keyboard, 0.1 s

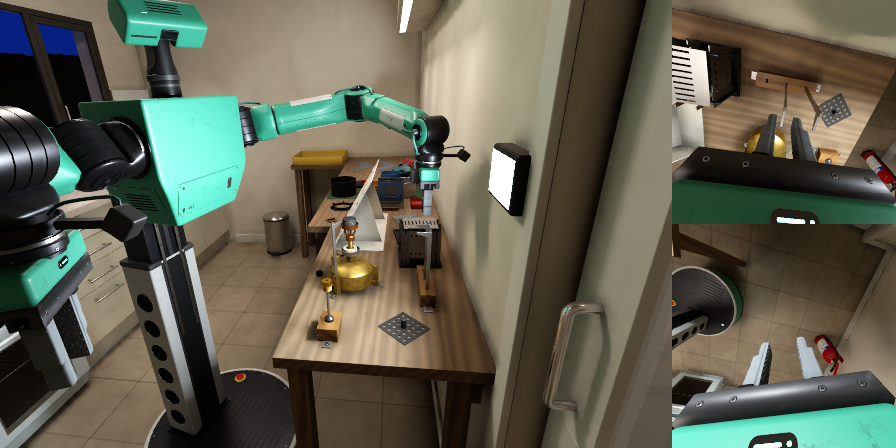R -283 241 277, 0 100 -1, 28 0 -96, 34. L 230 313 888, 0 100 1, -14 1 -99, 20. Base. Camera 566, -2 36 93, 100 5 0

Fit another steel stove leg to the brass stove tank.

-
